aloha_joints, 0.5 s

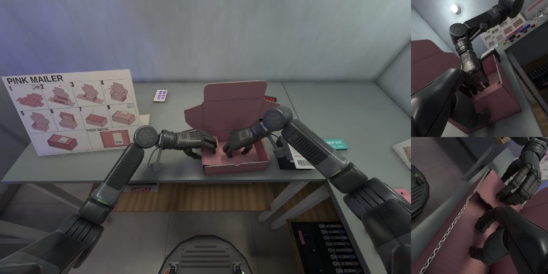R joints 41 34 -46 93 75 -74 -61, 455 -125 800, 15 -4 -99, -10 99 -5, 35, tips 15 22 124, 24 72 125, 6 72 125, -10 40 66, -22 39 59. L joints 23 18 -27 97 79 -64 -56, 429 -3 839, 8 -49 -87, -15 86 -49, 44, tips 15 -17 124, 21 -75 125, 4 -76 125, -12 -74 122, -28 -75 109. Torso joints 295. Base. Head 0 50. Camera 85 -1 1379, 61 0 -79, 0 -100 0
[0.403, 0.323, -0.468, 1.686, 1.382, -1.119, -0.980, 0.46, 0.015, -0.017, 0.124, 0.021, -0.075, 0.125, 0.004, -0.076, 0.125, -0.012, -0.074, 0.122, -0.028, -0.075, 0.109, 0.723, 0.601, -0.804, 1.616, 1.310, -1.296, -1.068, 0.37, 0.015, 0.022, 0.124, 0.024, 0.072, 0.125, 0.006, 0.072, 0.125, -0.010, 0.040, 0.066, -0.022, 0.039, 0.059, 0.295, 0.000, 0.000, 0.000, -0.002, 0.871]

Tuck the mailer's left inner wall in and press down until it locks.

[0.423, 0.334, -0.523, 1.673, 1.306, -1.137, -0.943, 0.32, 0.016, -0.025, 0.123, 0.021, -0.070, 0.125, 0.004, -0.071, 0.124, -0.012, -0.071, 0.121, -0.028, -0.070, 0.109, 0.717, 0.596, -0.815, 1.611, 1.289, -1.289, -1.065, 0.44, 0.015, 0.022, 0.124, 0.025, 0.085, 0.127, 0.006, 0.072, 0.125, -0.010, 0.040, 0.066, -0.021, 0.040, 0.059, 0.294, 0.000, 0.000, 0.000, -0.005, 0.870]
